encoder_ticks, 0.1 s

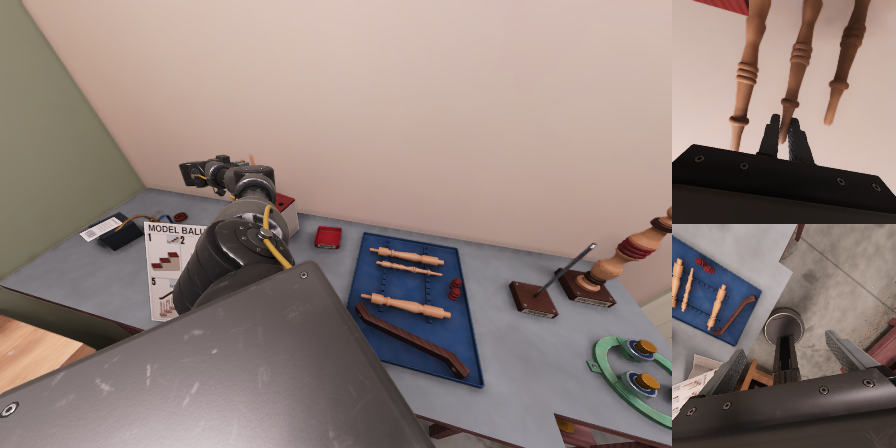R joints 139 14 -102 99 -84 47 172, 443 -108 566, 0 0 -100, 0 -100 0, 110. L joints 48 65 125 52 8 -90 75, 186 986 323, 82 50 -27, -52 85 0, 13. Torso joints 937. Base. Head 60 42. Camera 91 72 758, 37 64 -67, 87 -50 0
3633,2210,888,3178,1092,2586,4010,110,2591,2785,3468,2643,2142,1022,2901,13,937,0,0,2048,2731,2530

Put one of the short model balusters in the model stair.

3633,2211,889,3180,1093,2585,4011,110,2593,2785,3475,2643,2139,1022,2897,31,938,0,0,2048,2731,2530
